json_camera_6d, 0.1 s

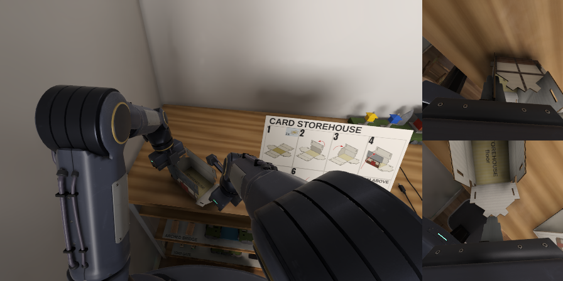R 36 195 628, -15 58 80, 70 -51 50, 0. L -125 124 704, 21 82 53, 69 -51 51, 2. Base. Camera 654, 0 -69 -72
{"right": {"position": [0.036, 0.195, 0.628], "rotation": [-0.703, -0.630, 0.330, 0.696, -0.515, 0.501], "gripper": 0.000}, "left": {"position": [-0.125, 0.124, 0.704], "rotation": [-0.688, -0.262, 0.677, 0.694, -0.510, 0.508], "gripper": 0.002}, "base": [0.000, 0.000, 0.000]}

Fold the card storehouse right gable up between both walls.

{"right": {"position": [0.019, 0.177, 0.630], "rotation": [-0.681, -0.696, 0.229, 0.695, -0.516, 0.500], "gripper": 0.000}, "left": {"position": [-0.124, 0.125, 0.704], "rotation": [-0.690, -0.272, 0.671, 0.694, -0.510, 0.508], "gripper": 0.000}, "base": [0.000, 0.000, 0.000]}
